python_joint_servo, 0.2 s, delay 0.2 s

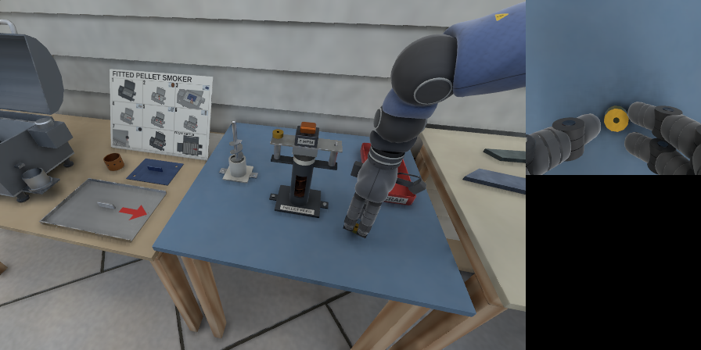R joints 125 24 -117 128 -61 18 21, 569 -46 41, 0 0 -100, -98 18 0, 23, tips 0 -23 176, 15 23 177, -15 22 177. Torso joints 463. Base. Camera 134 28 508, 70 29 -65, 37 -93 0
arm.servo_j([2.189, 0.421, -2.049, 2.238, -1.072, 0.317, 0.372])
arm.gripper.move(0.023)
arm.move_thumb(0.000, -0.023, 0.176)
arm.move_index(0.015, 0.023, 0.177)
arm.move_middle(-0.015, 0.022, 0.177)
torso.move(0.463)
base.move(0.000, 0.000, 0.000)

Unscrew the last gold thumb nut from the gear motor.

arm.servo_j([2.206, 0.424, -2.042, 2.237, -1.076, 0.340, 0.402])
arm.gripper.move(0.025)
arm.move_thumb(0.000, -0.021, 0.177)
arm.move_index(0.015, 0.021, 0.178)
arm.move_middle(-0.015, 0.020, 0.178)
